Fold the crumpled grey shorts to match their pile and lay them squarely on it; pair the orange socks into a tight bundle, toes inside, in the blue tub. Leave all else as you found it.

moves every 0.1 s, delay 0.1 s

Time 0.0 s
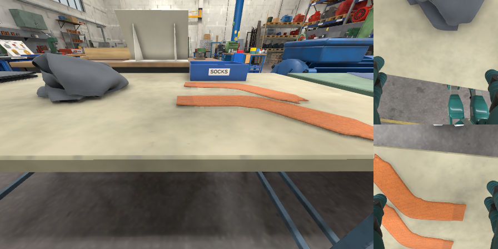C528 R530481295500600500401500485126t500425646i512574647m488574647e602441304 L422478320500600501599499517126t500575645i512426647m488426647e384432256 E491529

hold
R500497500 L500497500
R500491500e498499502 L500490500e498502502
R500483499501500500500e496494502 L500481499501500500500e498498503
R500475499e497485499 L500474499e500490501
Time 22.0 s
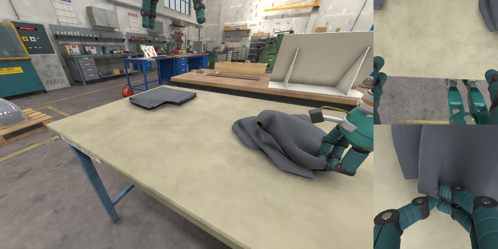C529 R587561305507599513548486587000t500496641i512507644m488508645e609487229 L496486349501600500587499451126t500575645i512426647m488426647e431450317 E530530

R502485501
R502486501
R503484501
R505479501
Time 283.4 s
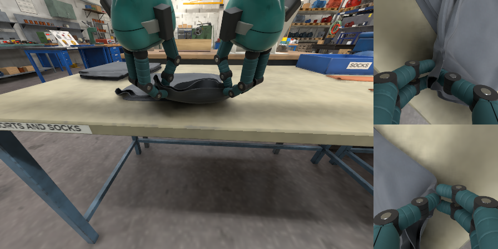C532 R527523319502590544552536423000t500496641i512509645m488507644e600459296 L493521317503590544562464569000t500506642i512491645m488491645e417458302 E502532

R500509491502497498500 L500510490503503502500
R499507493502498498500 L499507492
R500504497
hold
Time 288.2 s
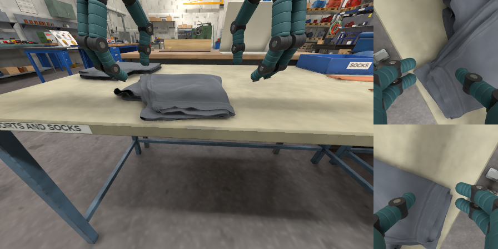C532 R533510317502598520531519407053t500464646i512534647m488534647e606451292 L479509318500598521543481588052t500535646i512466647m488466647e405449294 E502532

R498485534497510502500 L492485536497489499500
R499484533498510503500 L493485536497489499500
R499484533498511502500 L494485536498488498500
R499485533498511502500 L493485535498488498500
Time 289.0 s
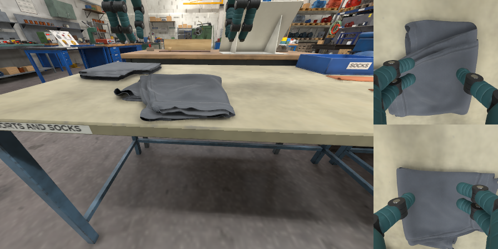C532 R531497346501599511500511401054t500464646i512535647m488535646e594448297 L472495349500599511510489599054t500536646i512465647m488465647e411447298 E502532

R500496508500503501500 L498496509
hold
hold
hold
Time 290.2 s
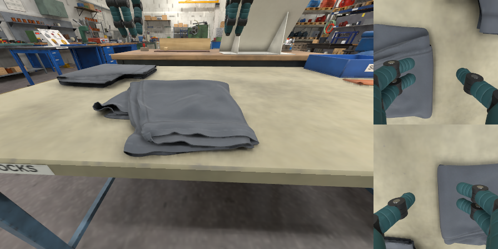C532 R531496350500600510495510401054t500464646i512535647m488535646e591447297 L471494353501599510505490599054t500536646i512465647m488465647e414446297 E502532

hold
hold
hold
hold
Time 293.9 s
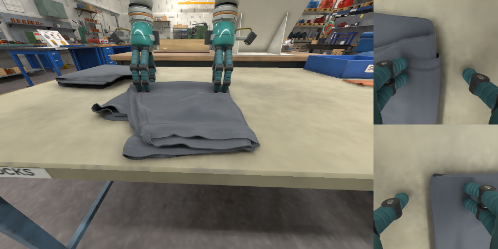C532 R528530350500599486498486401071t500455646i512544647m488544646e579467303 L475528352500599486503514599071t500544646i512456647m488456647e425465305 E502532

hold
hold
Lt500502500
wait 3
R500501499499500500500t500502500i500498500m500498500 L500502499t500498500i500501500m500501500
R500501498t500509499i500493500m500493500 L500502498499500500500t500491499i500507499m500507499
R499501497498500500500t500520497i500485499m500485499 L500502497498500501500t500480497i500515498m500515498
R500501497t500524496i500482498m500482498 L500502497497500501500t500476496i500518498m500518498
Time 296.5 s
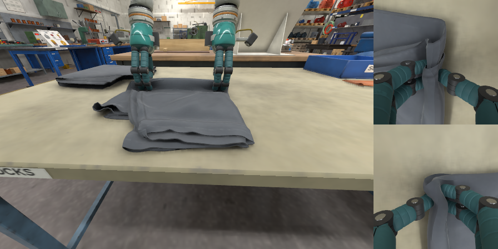C532 R528530345499597477498477403005t500491641i512512644m488514645e578468303 L475529348500597478502522597006t500510641i512487644m488487644e426465305 E502532

R501502497498500500500t500506498m500492497 L500501498499500500500t500492497i500508498m500508498
R501502497t500509497i500490497m500489497 L499501498498500500500t500489496i500510497m500510497
R500502498499500500500t500518491i500483493m500482493 L500501498t500481490i500516493m500517493
R500502498498500500500t500520489i500481491m500480491 L500502497499500501500t500479489i500518492m500518492
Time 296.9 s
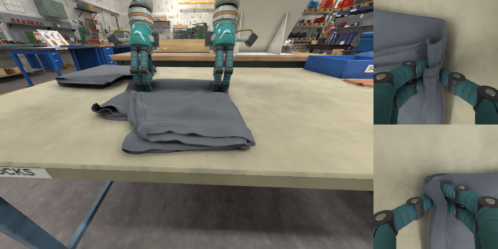C532 R528530344499597476498476403005t500491641i512512645m488513645e578468303 L475529347500597475502525597005t500510642i512488645m488488645e426466305 E502532

R500503497t500521489i500481491m500479491 L499502497499500501500t500477487i500519491m500519491
R501503497i500481491 L499502497498500500500m500519491
R501503497499500500500t500521489 Li500519492m500520491
R501503498498500499500t500521488i500480491m500479490 L499501498499500500500
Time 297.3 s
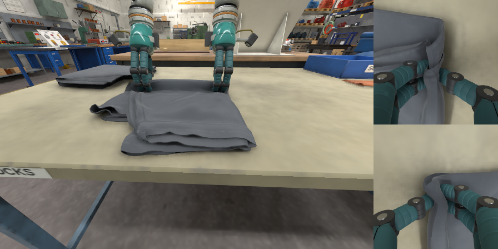C532 R527530343499597474498474403003t500492641i512511645m488513645e578468303 L475529345499596474502526596003t500509642i512489644m488489645e426466305 E502532

hold
R500503499 Lt500477487i500519491
R500503499500500500500m500478490
hold
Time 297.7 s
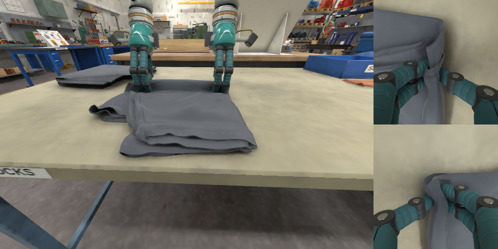C532 R527530343500596472498472404003t500492641i512511645m488513646e577468303 L475529345500596473502527596003t500509643i512489645m488489645e426466305 E502532

Lt500477486
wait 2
R501498498 L500497498
R500492497501500500500 L500492497501500500500
R500489497502500500500 L500489497
R500487497502500500500 L500488497502500500500
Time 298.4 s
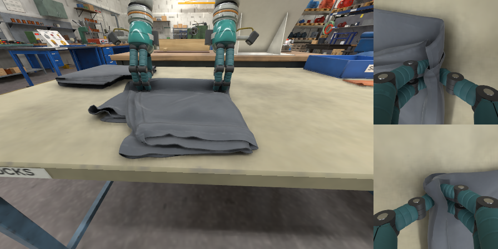C532 R527529342499596473498473404003t500492641i512511645m488513646e578468303 L475527344500596473502527596003t500509643i512489645m488489645e425465305 E502532

R500487497502500500500e506489499 L500487497
R500487497502500500500i500480490 L500487497502500500500
R500482495502500500500 L500483495
R499478492502500500500 L500478493502500500500
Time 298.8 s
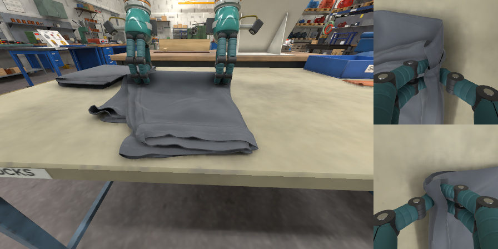C532 R527523341499597476498476403003t500492641i512511645m488513646e581464303 L475522343500597476502524597003t500509643i512489645m488489645e423462304 E502532

R499475492502500500500 L500475493502500500500
R500475492502500500500 L500475492502500500500
R500475492502500500500 L500476492502500500500
R500476492502500500500 L500475492502500500500
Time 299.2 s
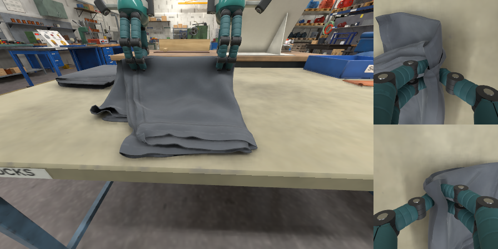C532 R527513338499598479498479402003t500492641i512511645m488513646e585459302 L475512340500598479502521598003t500509643i512489645m488489645e420457303 E502532

R500475492502500500500 L499475492502500500500
R499476492502500500500e505485497 L500477493502500500500
R499486495 L500485495
R500495498
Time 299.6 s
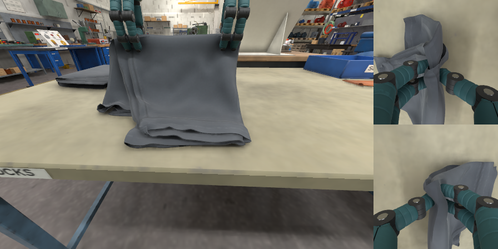C532 R527503334499598482498482402003t500492641i512511645m488513646e587453301 L475501337500598482503518598003t500509643i512489645m488490645e417452301 E502532

R500500500
hold
hold
hold
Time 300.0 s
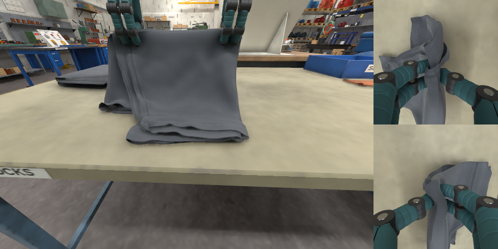C532 R527501334499598482498482402003t500492642i512511645m488513646e587452300 L475500336499598482502518598003t500509643i512489645m488490645e417451301 E502532

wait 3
R500489496501500500500 L500490496501500500500
R500478492502500500500 L500479492502500500500
R500472490502500500500 L500473490503500500500e494482494
R500474490502500500500 L499473490
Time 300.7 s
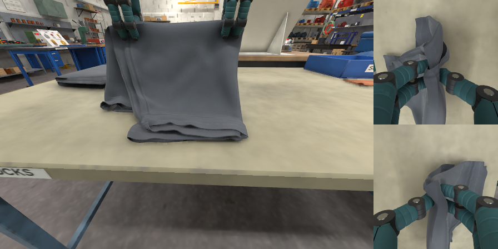C532 R527497332499599484498484401003t500492642i512511645m488513646e588450300 L476496334499599484503516599003t500509643i512489645m488490645e416449300 E502532

R500474490502500500500e505479494 L499473491502500500500
R500474490e504475494 L500474491e496483494
R500473490502500500500e502477494 L500474490502500500500e498476492
R500473491e502482494 L500473490
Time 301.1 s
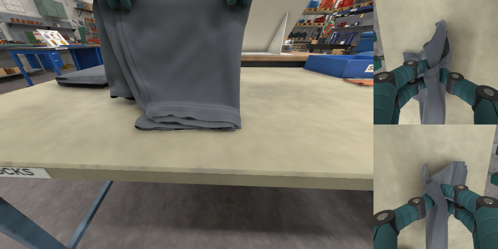C532 R527486328500599486498486401003t500492642i512511645m488513646e590442298 L475485330499599487502513599003t500509643i512489645m488490645e414442298 E502532

R500475490502500500500e501482494 L499475491501500500500
R500473491502500500500e501476491 L500473492502500500500e498482492
R500475490502500499500e500479492 L500475490502500500500e499480491
R500473490e500483493 L500473490502500500500e500481491
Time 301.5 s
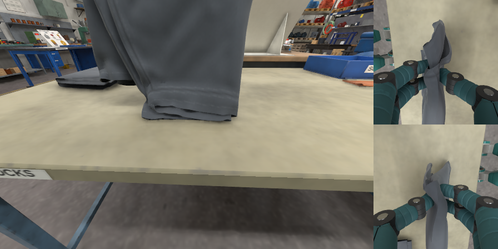C532 R527475325499599490498490401003t500492642i512511645m488513646e591433294 L475474326499599489503511599003t500509643i512489645m488490645e414433294 E502532

R500473490502500500500e500481492 L499473491502500500500e499481490
R500476492e501480490 L499476492e499481489
R500485494501500500500e500486493 L500485495501500500500e500487493
L500495498i500520491
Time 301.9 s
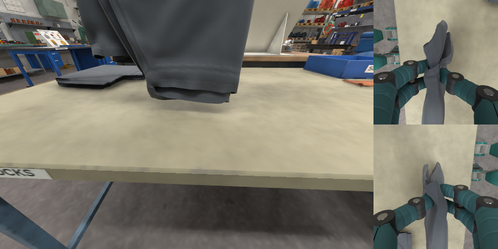C532 R527464321500600492497492400003t500492642i512511645m488513646e590425291 L475463322500600492503508600003t500509643i512489645m488490645e413425290 E502532

hold
R500500501 Lt500476486
hold
hold
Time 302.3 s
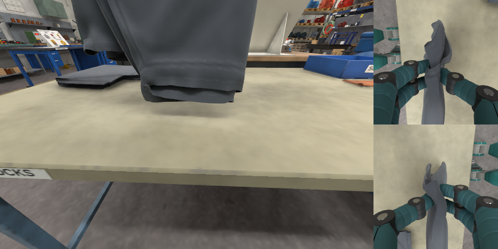C532 R527463320500600493497493400003t500492642i512511645m488513646e590424290 L475461322500600493503507600002t500509643i512490645m488490645e413424290 E502532

hold
R500499500
hold
hold
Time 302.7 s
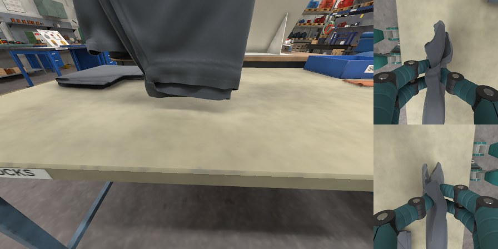C532 R527463320500600493498493400003t500492642i512511645m488513646e590424290 L475461322500600493503507600003t500509643i512490645m488490645e413424290 E502532

hold
hold
hold
hold
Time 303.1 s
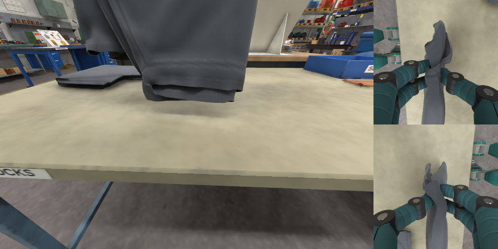C532 R527462320500600493498493400003t500492642i512511645m488513646e590424290 L475461322500600493503507600003t500509643i512490645m488490645e413424290 E502532

hold
hold
hold
hold
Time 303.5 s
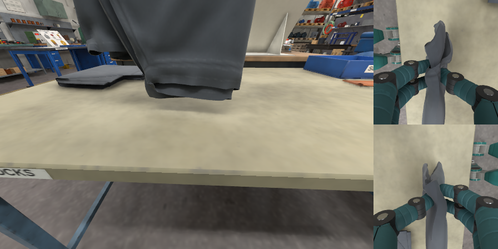C532 R527462320500600493498493400003t500492642i512511645m488513646e590424290 L475461322500600493503507600003t500509643i512490645m488490645e413424290 E502532

hold
hold
hold
hold
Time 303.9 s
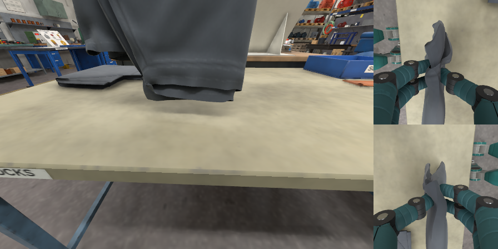C532 R527462320500600493498493400003t500492642i512511645m488513646e590424290 L475461322500600493503507600003t500509643i512490645m488490645e413424290 E502532

hold
hold
hold
hold
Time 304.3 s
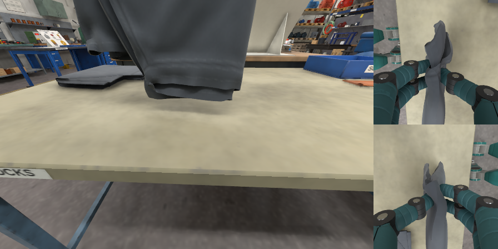C532 R527462320500600493498493400003t500492642i512511645m488513646e590424290 L475461322500600493503507600003t500509643i512490645m488490645e413424290 E502532

hold
R500496499e500505503 L500496500
R500488499501500500500e498508507 L500488499501500500500e500497501
R500479499e495505507 L500478498e501492501
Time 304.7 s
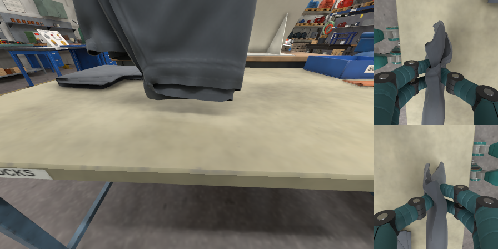C532 R527462320500600493498493400003t500492642i512511645m488513646e590425291 L475461322500600493503507600003t500509643i512490645m488490645e414424290 E502532

R500471498502500500500e493498504 L500472498501499500500e502485498
R500468498e491492501 L500468498501499500500e505481497
R500471498e493484496 L500471499501500500500e504479495
R500479499e496482492 L500479499e503481494
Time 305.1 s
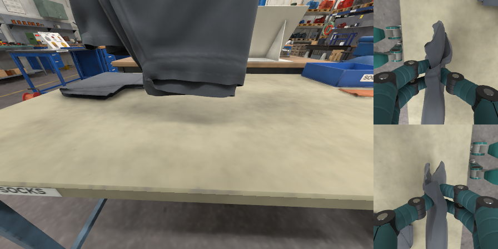C532 R526460318500600495498495400003t500492642i512511645m488513646e587434291 L475459320500600495502505600003t500509643i512490645m488490645e415427288 E502532

R500482499501500500500e497480491 L500482499e503482493
R500481500e496480489 L500481500501500500500e504481491
R500481500500500500500e494480488 L500482500500500500500e506481490
R500486501499500500500e492482487 L500486502e508484490
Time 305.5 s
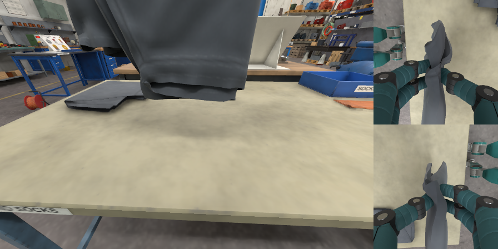C532 R526462316500600496498496400003t500492642i512511645m488513646e585436286 L475461318500600495502505600003t500509643i512490645m488490645e417430284 E502532

R500496504498500500500e492487486 L500496504498500500500e509490490
R500505505498500500500 L500505504498500500500e506499496
L500506503
R500505502499500500500
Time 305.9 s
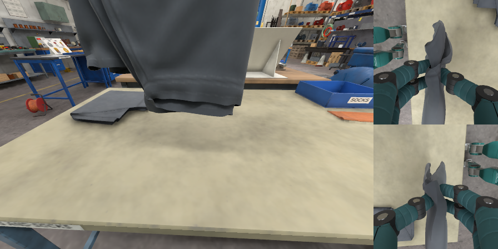C531 R526469317500600494498494400003t500492642i512511645m488513646e582441280 L475468319500600494502506600003t500509643i512490645m488490645e420436279 E502532

L500494500501500500500
hold
hold
B501501502
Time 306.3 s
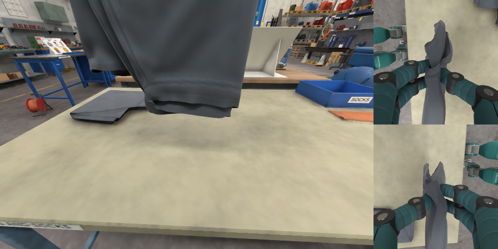C532 R526470317500600493498493400003t500492642i512511645m488513646e582442281 L475469319500600493502507600003t500509643i512490645m488490645e420437280 E502532

B506503511
R500499500 B513506524
B521510538
B528514549
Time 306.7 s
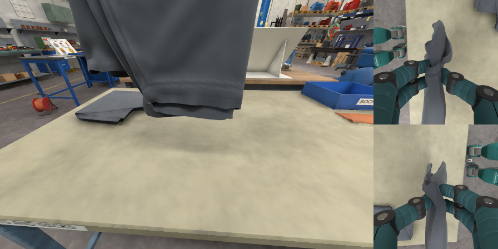C531 R526470317500600493498493400003t500492642i512511645m488513646e582442282 L475469319499600493502507600003t500509643i512490645m488490645e420437281 E502532

B533517559
B537519567
B540521573
B541522575
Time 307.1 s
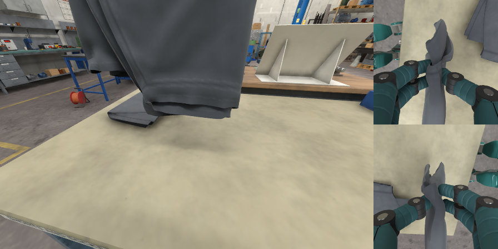C532 R526470317500600493498493400003t500492642i512511645m488513646e582442281 L475469319500600493502507600002t500509643i512490645m488490645e420437280 E502532

B541522576
B540522574
B538520569
B534518561
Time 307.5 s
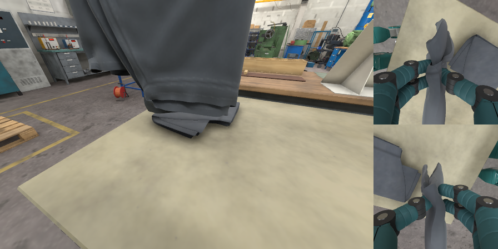C532 R526470317500600493498493400002t500492642i512511645m488513646e582442281 L475469319500600493502507600002t500509643i512490645m488490645e420436280 E502532

B529515553
B523511542
B516508529
B509504515
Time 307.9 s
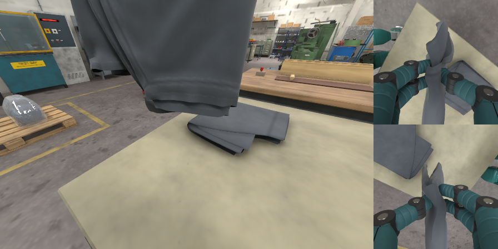C532 R526470317500600493498493400002t500492642i512511645m488513646e582442281 L475469319500600493502507600002t500509643i512490645m488490645e420436279 E502532

hold
hold
hold
hold
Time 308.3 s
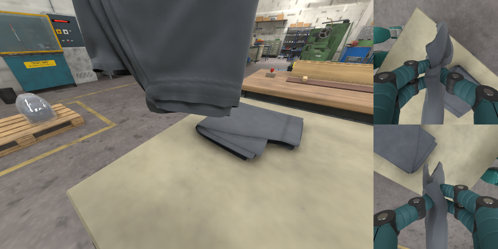C532 R526470317500600493498493400002t500492642i512511645m488513646e582442281 L475469319500600493502507600002t500509643i512490645m488490645e420437280 E502532

hold
hold
hold
hold
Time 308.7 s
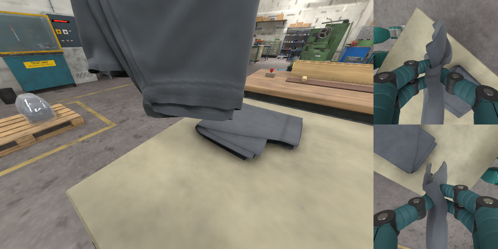C532 R526470317500600493498493400002t500492642i512511645m488513646e582442281 L475469319500600493502507600002t500509643i512490645m488490645e420437280 E502532

R500500500 L500500500
E486500
E459500
E430500
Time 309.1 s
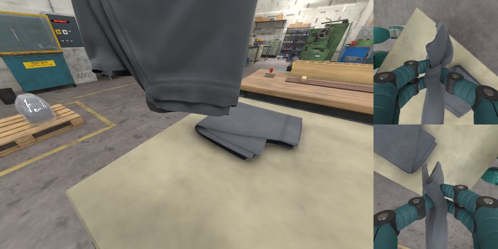C532 R526470317500600493499493400002t500492642i512511645m488513646e582442282 L474469319500600493501507600002t500509643i512490645m488490645e420437279 E501532

E415500
E421500
E446500
hold
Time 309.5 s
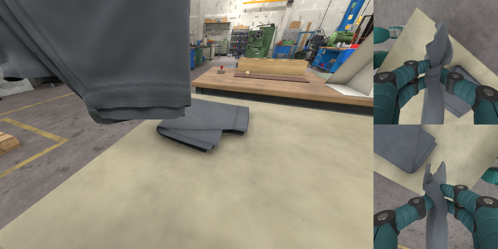C532 R497470319502600493529493405002t500492642i512511645m488513646e561442303 L448469305502600493471507595002t500509643i512490645m488490645e408437250 E484532

hold
hold
hold
hold
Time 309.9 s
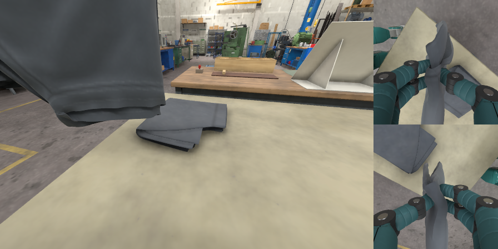C532 R488470318503600494538493408002t500492642i512511645m488513646e554442308 L441469299503600493462507592002t500509643i512490645m488490645e406437241 E478532

hold
hold
hold
hold
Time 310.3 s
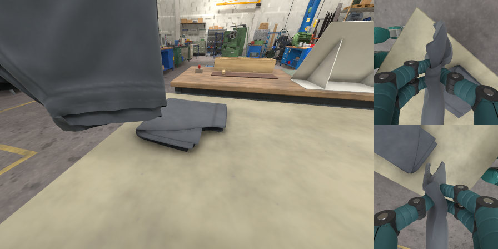C532 R488470318503600494538493408002t500492642i512511645m488513646e554442308 L441469299503600493462507592002t500509643i512490645m488490645e406437241 E478532

hold
hold
hold
hold
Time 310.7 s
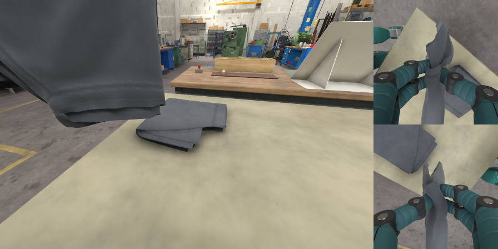C532 R488470318503600494538493408002t500492642i512511645m488513646e554442308 L441469299503600493462507592002t500509643i512490645m488490645e406437241 E478532

hold
hold
hold
hold
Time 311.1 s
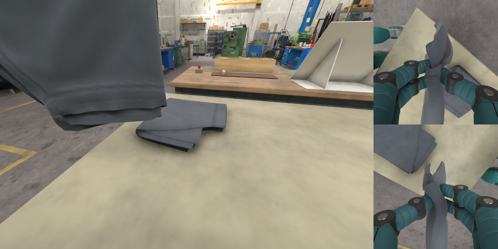C532 R488470318503600494538493408002t500492642i512511645m488513646e554442308 L441469299503600493462507592002t500509643i512490645m488490645e406437241 E478532

hold
hold
R501500501 L501500500
R505500505e505496500 L506500501500498500500e503495500
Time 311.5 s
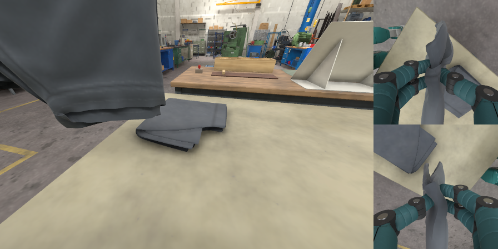C532 R488470318503600494538493408002t500492642i512511645m488513646e554442308 L441469299503600493462507592002t500509643i512490645m488490645e406437241 E478532

R509501511501499500500e510491499 L512501503501496500500e506490500
R511501514502499500500e512489498 L516500504502495500500e507487499
R511502515502499500500e512489498 L517501504502494500500e508488500
R513504517502499500500e514489497 L520503506502493499500e510492504
